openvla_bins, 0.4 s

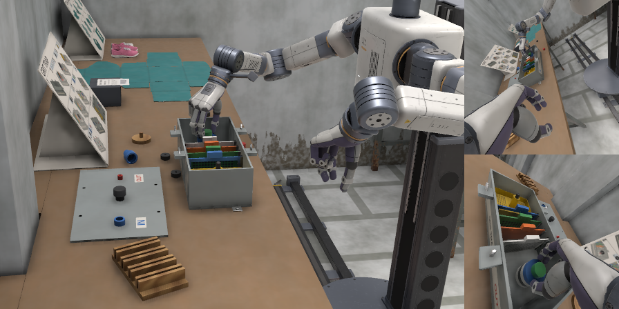R -74 -68 1795, -8 91 40, -59 29 -76, 43, tips 15 18 124, 23 75 125, 6 75 125, -10 40 66, -22 39 59. L 207 49 1224, -3 92 40, 43 38 -82, 35, tips 15 -22 125, 24 -71 125, 6 -72 126, -10 -40 66, -21 -39 59. Base. Camera 752, 3 -92 -40

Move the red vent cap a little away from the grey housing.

139 91 121 127 164 142 112 128 128 128 128 128 128 128 128 128 128 128 128 128 128 128 128 128 128 128 128 128 92 128 128 128 128 128 128 128 128 128 128 128 128 128 128 128 128 128 128
